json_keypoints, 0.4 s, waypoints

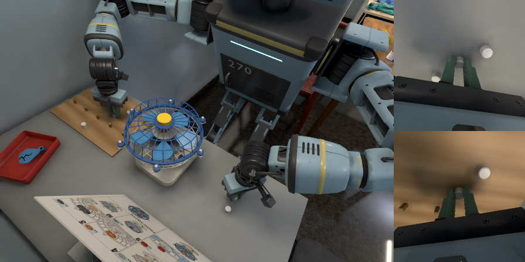R 434 -396 22, 0 -1 -100, -33 94 -2, 17. L 447 157 15, 1 0 -100, 79 -61 1, 17. Base. Camera 789 164 644, -59 -31 -75, -55 83 10
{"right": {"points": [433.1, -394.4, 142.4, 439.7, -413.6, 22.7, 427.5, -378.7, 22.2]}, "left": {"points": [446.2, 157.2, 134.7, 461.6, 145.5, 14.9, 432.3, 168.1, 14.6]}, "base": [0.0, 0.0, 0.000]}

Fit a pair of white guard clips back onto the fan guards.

{"right": {"points": [432.9, -394.4, 162.4, 437.5, -405.3, 42.6, 429.5, -386.9, 42.3]}, "left": {"points": [446.2, 157.1, 157.9, 455.1, 151.0, 38.0, 438.8, 162.5, 37.8]}}
